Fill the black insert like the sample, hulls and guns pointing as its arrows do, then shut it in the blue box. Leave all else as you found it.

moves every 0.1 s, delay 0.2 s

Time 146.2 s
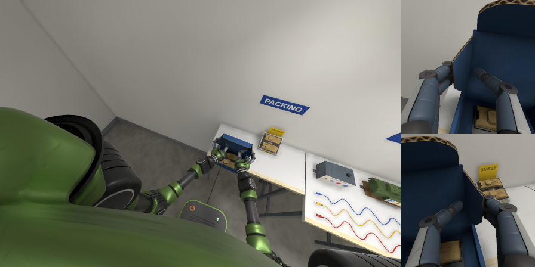C557 R579703346555518582583500445018t500482646i512516647m488518647e555655213 L536703366528518594596500472018t500518646i512483647m488482647e450656262

R492499498500488499500t500506499i500499499m500498499 L503499493500511500500t500495500m500501500
R492500498500489499500t500506500m500497499 L503499493500511500500t500495500i500502499
R493500499500489500500t500505500i500498499m500497499 L503500494500511500500t500495500m500503499
R494500500500491500500t500501500i500496499m500496499 L503500495500510500500t500495500i500502499
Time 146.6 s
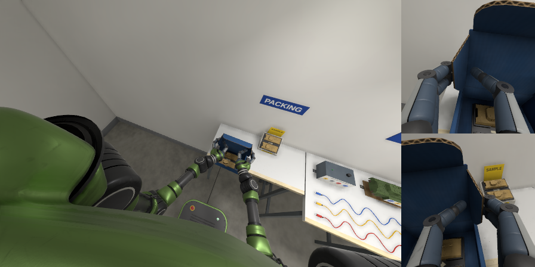C557 R578702345547517587588500453014t500489646i512520647m488521648e554655212 L537703365537517591593500463016t500512646i512480647m488479648e449656261

R496500500500492500500t500503498i500492498m500493498 L503500496500508500500t500497498i500505498m500506498
R497500500500494500500t500507495i500488496m500489496 L502500497500506500500t500494496i500509497m500509497
R498499500500495500500t500509495i500487496m500488496 L501500498500505500500t500491494i500513496m500513496
R498499499t500507496
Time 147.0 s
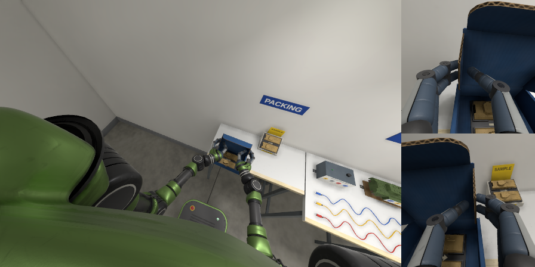C557 R576703345537517591593500462010t500493645i512521647m488520647e553655212 L538703363547518587588500453011t500506645i512479647m488479647e449656261

Rt500505498i500489497m500492498 Li500511497m500509497
R498499500
hold
Rt500505497
